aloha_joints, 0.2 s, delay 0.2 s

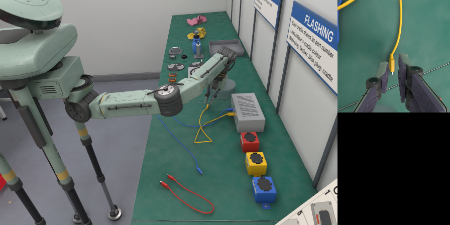R joints 16 96 -85 68 110 -103 -18, 754 217 853, -29 8 -95, -92 27 30, 14. Torso joints 583. Base. Camera 653 -841 1525, -8 82 -57, 99 4 -9
[0.283, 1.675, -1.483, 1.192, 1.925, -1.794, -0.320, 0.12, 0.583, 0.000, 0.000, 0.000]

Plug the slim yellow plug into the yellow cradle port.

[0.238, 1.610, -1.487, 1.042, 1.961, -1.860, -0.410, 0.12, 0.583, 0.000, 0.000, 0.000]
